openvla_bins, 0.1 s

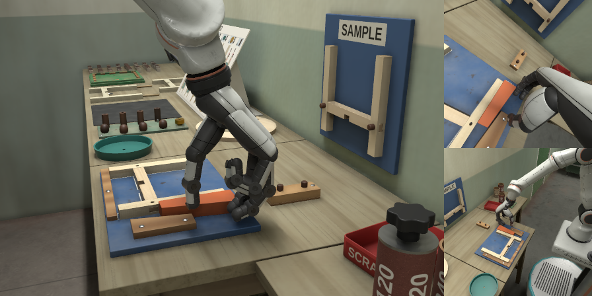R -9 87 719, -31 93 21, 91 22 36, 54, tips 22 29 176, 34 104 178, 9 104 178, -14 57 94, -30 56 85. Base. Camera 362, -2 -94 -33

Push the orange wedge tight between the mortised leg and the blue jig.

128 128 128 128 128 128 101 128 128 128 128 129 129 128 128 128 128 128 128 128 128 128 128 128 128
